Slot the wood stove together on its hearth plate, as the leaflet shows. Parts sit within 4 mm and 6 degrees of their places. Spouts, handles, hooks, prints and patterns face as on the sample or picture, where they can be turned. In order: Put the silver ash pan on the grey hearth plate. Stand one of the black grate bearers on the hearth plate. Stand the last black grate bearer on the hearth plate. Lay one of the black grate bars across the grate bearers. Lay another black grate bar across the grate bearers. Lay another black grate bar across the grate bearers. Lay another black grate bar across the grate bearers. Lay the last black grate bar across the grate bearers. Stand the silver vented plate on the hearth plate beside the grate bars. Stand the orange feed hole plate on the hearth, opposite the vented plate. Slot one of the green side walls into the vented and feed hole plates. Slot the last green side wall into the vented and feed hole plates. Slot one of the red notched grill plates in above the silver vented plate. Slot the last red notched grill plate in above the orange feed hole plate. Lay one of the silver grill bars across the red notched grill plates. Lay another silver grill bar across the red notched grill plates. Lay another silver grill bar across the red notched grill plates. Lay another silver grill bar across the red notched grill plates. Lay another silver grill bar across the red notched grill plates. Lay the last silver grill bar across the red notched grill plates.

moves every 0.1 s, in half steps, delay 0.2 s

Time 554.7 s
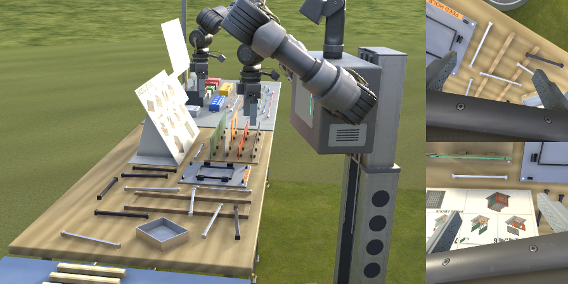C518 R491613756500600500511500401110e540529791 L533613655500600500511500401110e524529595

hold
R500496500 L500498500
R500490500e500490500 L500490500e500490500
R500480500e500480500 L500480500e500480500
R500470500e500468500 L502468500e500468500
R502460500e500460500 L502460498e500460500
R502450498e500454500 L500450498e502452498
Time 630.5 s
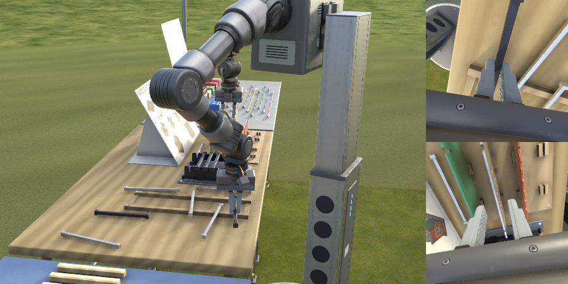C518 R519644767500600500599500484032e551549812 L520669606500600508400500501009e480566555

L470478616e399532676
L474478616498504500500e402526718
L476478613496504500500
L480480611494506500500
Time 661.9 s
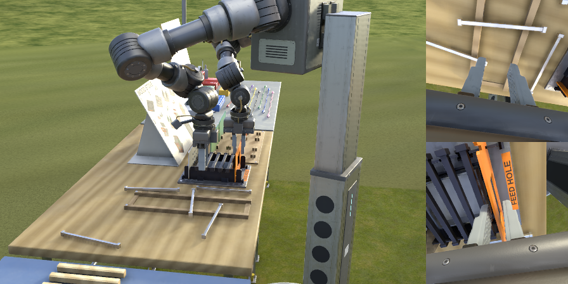C518 R527657701500600500599500485018e515562756 L496646631500600500516500599033e448554598

R498462502
R496444508e482452505
R493440522500500500503
R485454551
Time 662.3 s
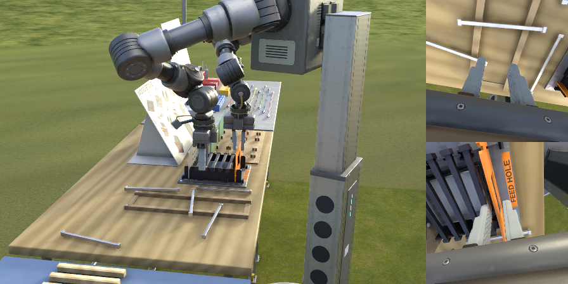C518 R527652701500600499599500485018e514560756 L496646632500600500516500599033e448554598

R474474583500500500503
R470492604
R468500610500500500503
R466504610
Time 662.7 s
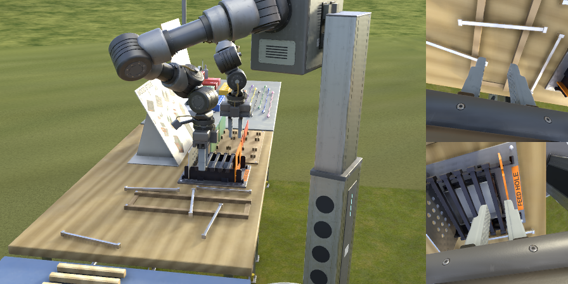C518 R523644713500600500599500485022e513551766 L496646631500600500516500599033e448554598

R468504608
R468504608e550474581
R466506610500500500504e550472573
R468508608
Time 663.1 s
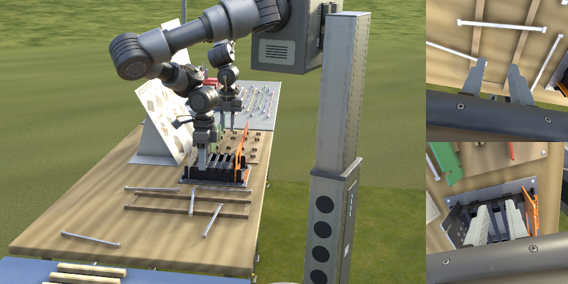C518 R516645735500600500599500485025e523546786 L496646632500600500516500599033e448554598

R468508608
R471508602
R473506590502500500503
R480504567
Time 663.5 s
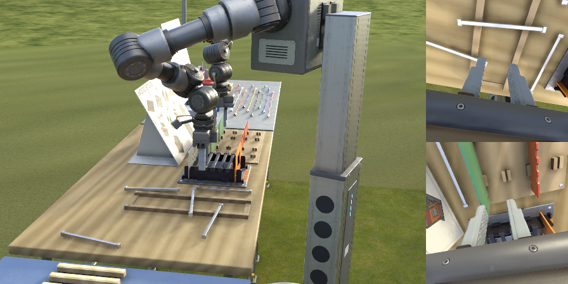C518 R510646757500600499599499485029e533542800 L496646632500600500516500599033e448554598

R484502545
R493502522
hold
hold
